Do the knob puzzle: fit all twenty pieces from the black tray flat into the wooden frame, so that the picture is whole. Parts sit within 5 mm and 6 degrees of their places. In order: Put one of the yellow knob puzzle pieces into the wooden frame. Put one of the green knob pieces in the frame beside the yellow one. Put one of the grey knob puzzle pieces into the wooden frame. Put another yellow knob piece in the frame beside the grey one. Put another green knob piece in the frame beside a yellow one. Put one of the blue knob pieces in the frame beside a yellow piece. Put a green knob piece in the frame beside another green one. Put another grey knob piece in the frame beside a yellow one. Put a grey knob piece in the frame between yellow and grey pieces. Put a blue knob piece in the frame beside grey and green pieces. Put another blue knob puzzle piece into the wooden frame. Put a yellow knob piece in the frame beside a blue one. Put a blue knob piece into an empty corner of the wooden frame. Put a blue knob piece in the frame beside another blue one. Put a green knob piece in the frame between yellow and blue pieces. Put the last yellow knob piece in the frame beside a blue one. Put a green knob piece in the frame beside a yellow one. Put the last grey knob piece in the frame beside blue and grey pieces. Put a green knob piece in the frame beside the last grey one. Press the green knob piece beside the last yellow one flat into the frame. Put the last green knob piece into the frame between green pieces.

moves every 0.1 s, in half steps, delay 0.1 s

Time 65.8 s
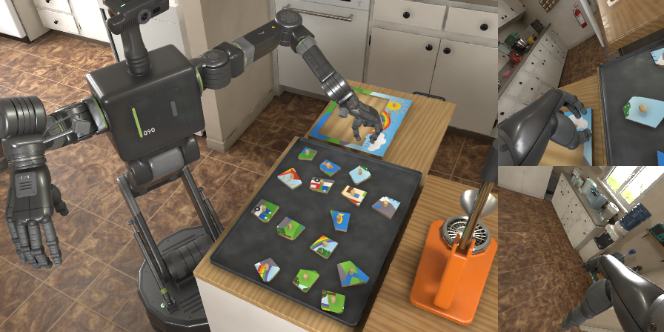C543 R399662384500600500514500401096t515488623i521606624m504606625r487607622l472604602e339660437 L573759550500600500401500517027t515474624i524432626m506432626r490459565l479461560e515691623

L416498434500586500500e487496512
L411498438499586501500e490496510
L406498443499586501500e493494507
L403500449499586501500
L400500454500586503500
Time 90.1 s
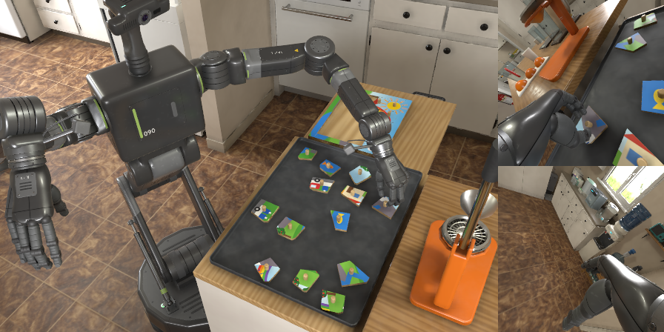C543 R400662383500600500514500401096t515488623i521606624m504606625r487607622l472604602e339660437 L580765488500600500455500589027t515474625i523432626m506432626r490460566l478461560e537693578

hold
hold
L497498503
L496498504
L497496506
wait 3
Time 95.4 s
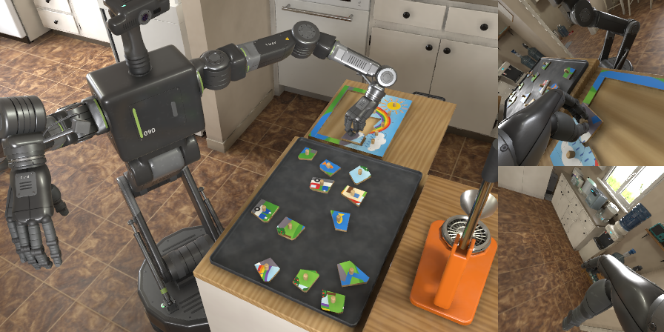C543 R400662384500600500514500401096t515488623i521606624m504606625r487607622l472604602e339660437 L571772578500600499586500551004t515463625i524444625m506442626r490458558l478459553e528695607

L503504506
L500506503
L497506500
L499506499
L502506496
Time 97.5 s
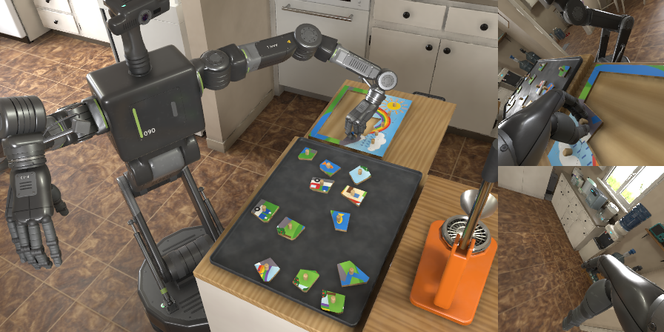C543 R400662384500600500514500401096t515488623i521606624m504606625r487607622l472604602e339660437 L573776578503600495588500547014t515468625i524439625m506438626r490458558l478459553e529696605

L496468496i500493500r500500504l500501502
L490450487r500500502l501502503
L480438467501498499500t500501500r500500502l501501503
L461436438503496500500r500500502
L448448412503494503500r500500502l500500502
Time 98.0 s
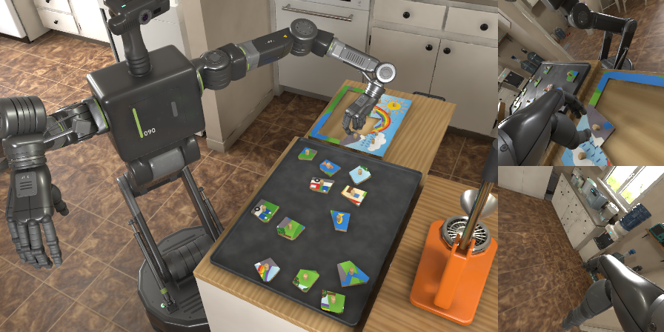C543 R400662384500600500514500401096t515488623i521606624m504606625r487607622l472604602e339660437 L569764571503600496588499548027t515475625i524432625m506432626r490458563l479461558e525693611

L438464393503492503500
L434478383503492503500r500501501l500500501
L430488379503492503500
L429494378503492503500r500501501
L429498380501492504500
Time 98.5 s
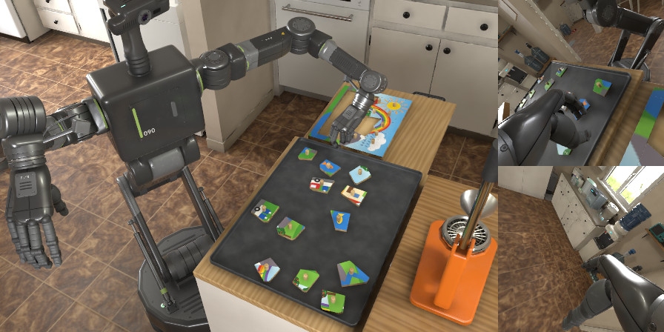C543 R400662384500600500514500401096t515488623i521606624m504606625r487607622l472604602e339660437 L554759546502600499585499553027t515475625i524432625m506432626r490459565l478461559e525692611

L429498380500492503500r500501501
L429500380500492503500
L429500380500492500500
L429498380500492500500e529508434
L429498380499492499500e528506424
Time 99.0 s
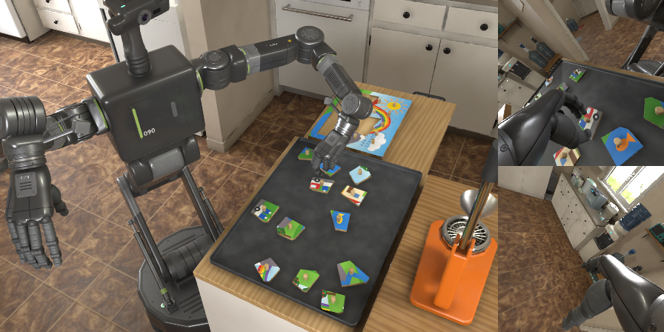C543 R400662383500600500514500401096t515488623i521606624m504606625r487607622l472604602e339660437 L536759516500600501581499558027t515475625i524432625m506432626r490460566l478461559e531695599

L429498380497492500500e525506419
L429498380499492501500e523508407
L429498380499492501500
L430498382499492499500
L430498382499492499500
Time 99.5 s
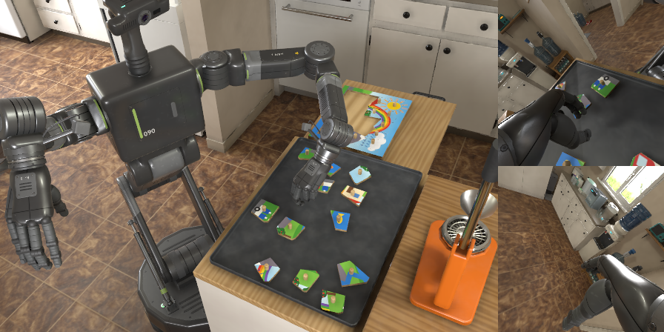C543 R400662383500600500514500401096t515488623i521606624m504606625r487607622l472604602e339660437 L516759483500600501576500564027t515475625i524432625m506432626r490460566l478461559e538698572

L429498380499492499500e498502387
L430498385497490500500e489498384
L430498385497492500500e481500386
L430498385500492500500e471502382
L435500390500492500500e464502389
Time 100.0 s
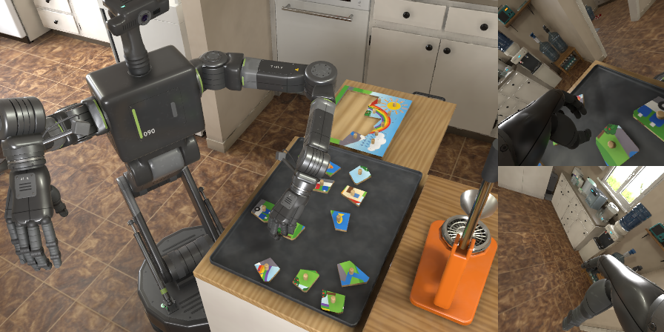C543 R399662383500600500514500401096t515488623i521606624m504606625r487607622l472604602e339660437 L500759456500600501572500569027t515475625i524432625m506432626r490460566l478461559e536698548

L445504406499492499500e462502404
L457512428e465508428
L474522455e475514453
L489524480497498500500
L497518494
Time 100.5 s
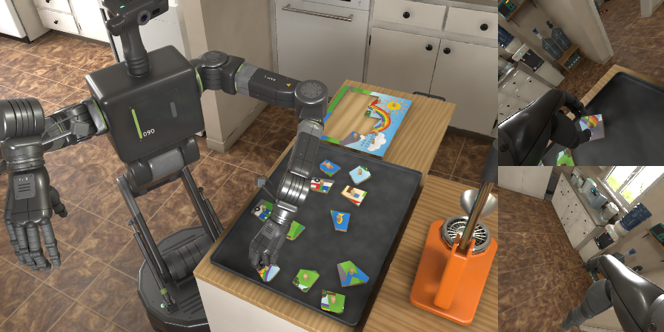C543 R399662383500600500514500401096t515488623i521606624m504606625r487607622l472604602e339660437 L489763436500600501569500572027t515475625i524432625m506432626r490460566l478461559e527700525

L500510500
hold
hold
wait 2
L501498504
L503498506
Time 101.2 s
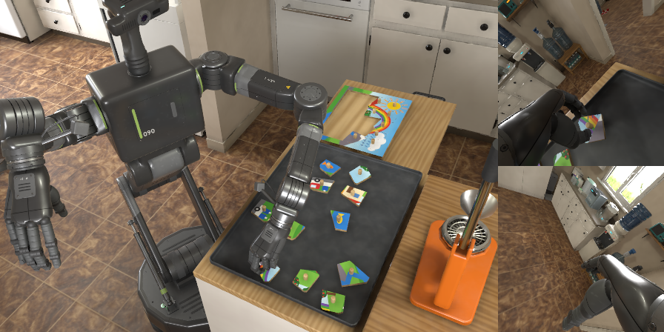C543 R399662383500600500514500401096t515488623i521606624m504606625r487607622l472604602e339660437 L488765436500600500569500572027t515475625i524432625m506432626r490460566l478461559e527701525

L503498506
hold
hold
L500500503t500498499m500501499
L500506506t500494499i500504500m500506499
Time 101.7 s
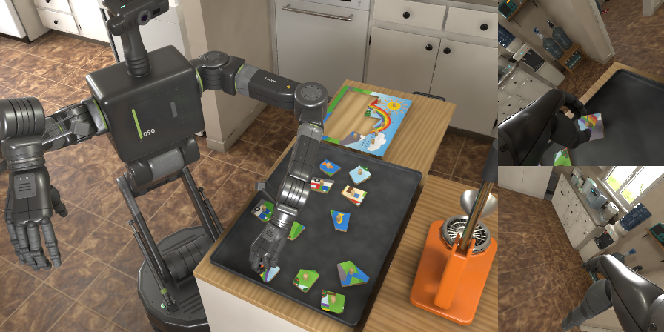C543 R399662383500600500514500401096t515488623i521606624m504606625r487607622l472604602e339660437 L489765437500600500569500573027t515475625i524432625m506432626r490460566l478461559e527701526

L500512506t500495500m500505500
L501518504i500504500m500504500
L501518504t500497500i500505500m500505500
L500514503t500496500m500505500
L500508503t500496500i500505500m500505500
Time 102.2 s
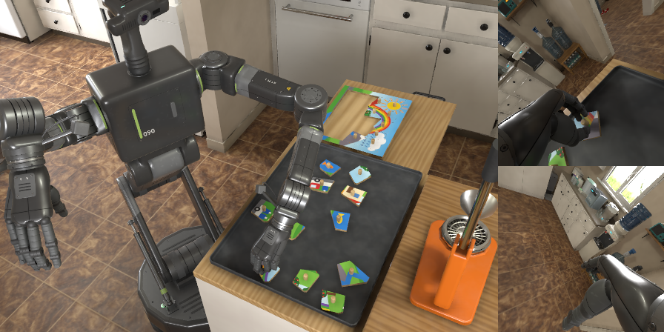C543 R399662383500600500514500401096t515488623i521606624m504606625r487607622l472604602e339660437 L489769437500600500569500573012t515468624i524439625m506441625r490460566l478461559e527703526

Lt500496500i500505500m500505500
Lt500496500i500505500m500505500
Lt499500500i500505500m500500499
L500496503i500505500
L500486503t500496499i499501499m500503499
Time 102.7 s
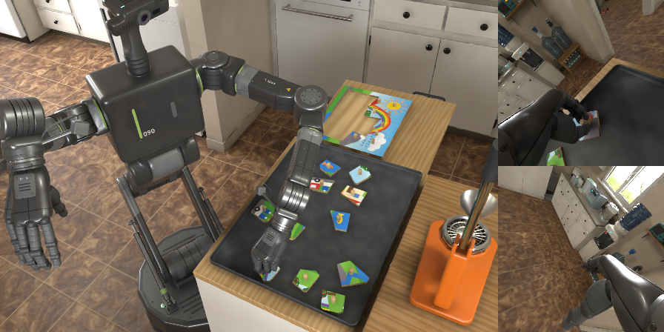C543 R399662383500600500514500401096t515488623i521606624m504606625r487607622l472604602e339660437 L489770437500600500569500572007t515466625i524445626m506443625r490460566l478461559e527704526

L501474504t501491498i499501499m500505499r500500498l500499499
L507456510500496500500t501492498i499500499r500500497l501499498
L513446523500492500500r500500497l501500497e516464523
L530452549500484500500i499502499r500500497l501500498e529460555
L544468576500474500500l500500498e538464585
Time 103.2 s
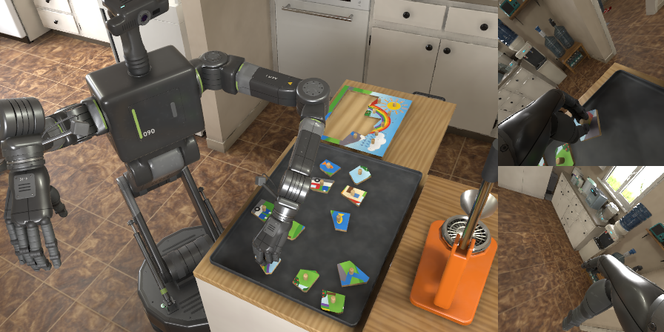C543 R399662383500600500514500401096t515488623i521606624m504606625r487607622l472604602e339660437 L491761440500600500566500575005t515464625i524445625m507444626r490460563l479461557e529699529

L561484602501464501500
L567492615500460500500t500493498i500503499r500499498l500499498
L571498622500458500500m499505498r500499498
L571500622500456500500t500492498r500499498l500499498
L573498621501456501500i499503499r500499498e500494646
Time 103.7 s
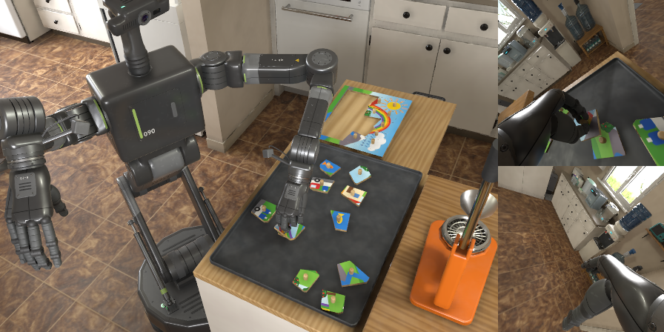C543 R399662383500600500514500401096t515488623i521606624m504606625r487607622l472604602e339660437 L509758469500600499535500594004t515464625i524445625m506444626r490459560l479459554e538693565

L573498621501458501500e486496637
L570500621503458500500r500499498
L571500622501458499500
L570498621501458499500
L570498621500458500500
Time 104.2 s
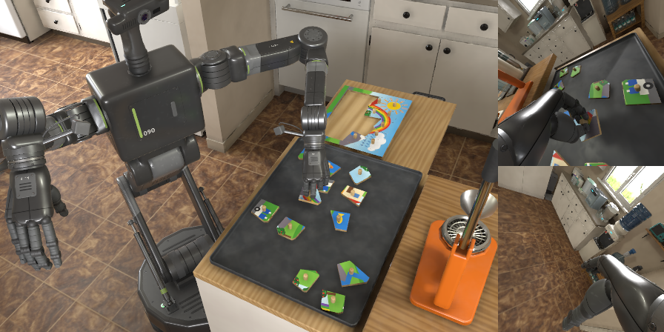C543 R399662383500600500514500401096t515488623i521606624m504606625r487607622l472604602e339660437 L525758497500600500502500600004t516464625i524445625m506444626r490458557l478459553e534693593

L570498618501458501500
L573498621503456500500t500494498e430510604
L571498620501456499500r500500501e426514591
L569500620501458499500e425514578
L570498618500458500500i500502499e427504569
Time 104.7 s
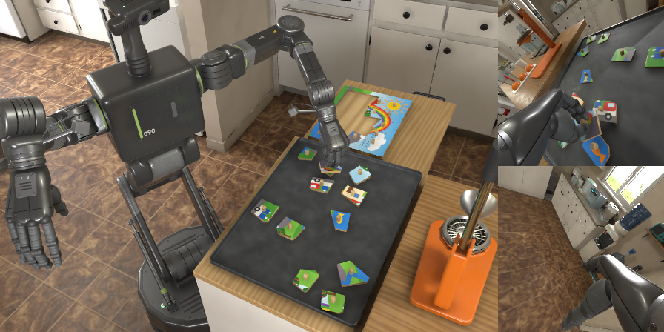C543 R399662384500600500514500401096t515488623i521606624m504606625r487607622l472604602e339660437 L544758527500600500465500593004t515464625i524445625m506444626r490458558l478459553e517695622

L570500618501458501500e435506553
L573498618500458500500t499494498m500504499r500500501l500500501e438502548
L573502621501456499500e445502538
L573506618501456499500e454500530
L570514618503458500500e464508520
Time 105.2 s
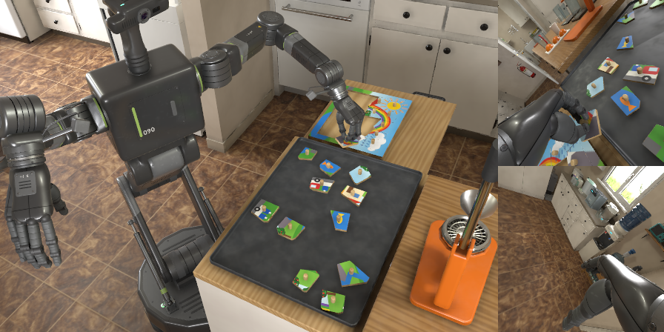C543 R399662384500600500514500401096t515488623i521606624m504606625r487607622l472604602e339659437 L562759557500600500433500574004t515464624i524445625m506444626r490458559l478459554e500696636

L570518615500458500500
L569520614501458499500t500493498i499502500m500505498
L559528598501464499500r500500499
L546536578501472499500m500505497l501500499e506508497
L530540549500482500500t500492498e507512496
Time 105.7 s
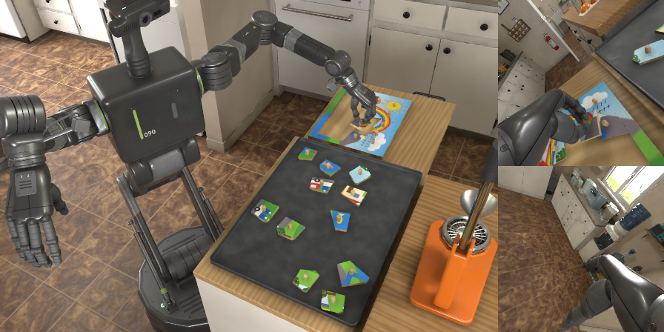C543 R399662384500600500514500401096t515488623i521606624m504606625r487607622l472604602e340660437 L579765585500600500412500547004t515464624i524445625m506444626r490458559l478459554e495697639

L514536520501492499500e507510496
L504528504r499499499
L501512499501498499500
L500504497
hold
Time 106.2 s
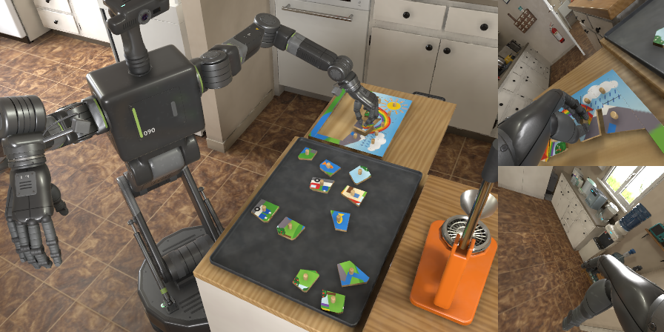C543 R399662384500600500514500401096t515488623i521606624m504606625r487607622l472604602e339660437 L582772590500600500409500541004t515464625i524445626m506444626r490457558l479459553e496699638

hold
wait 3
L497496494
hold
L497498494
hold
